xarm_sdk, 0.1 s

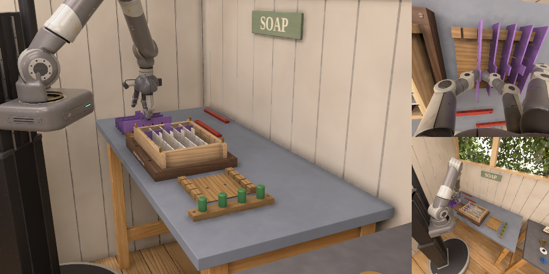R 240 464 94, -6 9 -99, -59 80 11, 0, tips 0 -13 175, 30 117 163, 0 9 178, -30 120 161. Base. Camera 886 -1234 575, -21 93 -31, 98 22 -2
arm.set_servo_cartesian([239.6, 464.0, 93.6, 173.8, 0.1, -143.9])
arm.set_gripper_position(0)
arm.move_thumb(0.0, -13.3, 175.4)
arm.move_index(30.3, 117.5, 163.2)
arm.move_middle(0.0, 8.8, 177.7)
arm.move_ring(-30.3, 120.4, 160.9)
base.move(0.0, 0.0, 0.0)

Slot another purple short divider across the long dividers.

arm.set_servo_cartesian([245.0, 456.9, 138.4, 173.8, 0.0, -143.9])
arm.set_gripper_position(2)
arm.move_thumb(0.0, -0.8, 170.1)
arm.move_index(30.3, 111.5, 167.2)
arm.move_middle(0.0, -10.6, 168.2)
arm.move_ring(-30.3, 112.4, 166.9)
